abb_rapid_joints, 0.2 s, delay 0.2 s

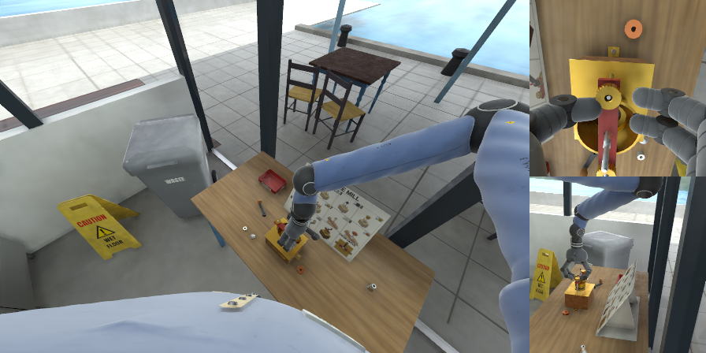R joints 86 17 -120 126 -66 -20 44, 463 -8 169, 0 1 -100, -87 49 1, 29, tips 0 -28 159, 15 24 160, -15 24 160. Torso joints 906. Camera 132 17 957, 61 19 -77, 29 -96 0
MoveAbsJ [86.4,17.2,-119.7,125.6,-65.8,-20.4,44.3], vmax, fine, tool0;
g_MoveTo 28.9;
Set_thumb [0.0,-27.7,159.2];
Set_index [15.2,23.6,160.2];
Set_middle [-15.2,23.8,159.7];
Set_torso [906.2];

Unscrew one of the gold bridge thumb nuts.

MoveAbsJ [86.9,18.5,-120.2,125.5,-64.9,-20.2,42.4], vmax, fine, tool0;
g_MoveTo 24.5;
Set_thumb [0.0,-23.1,158.7];
Set_index [15.2,23.5,160.3];
Set_middle [-15.2,23.9,159.4];
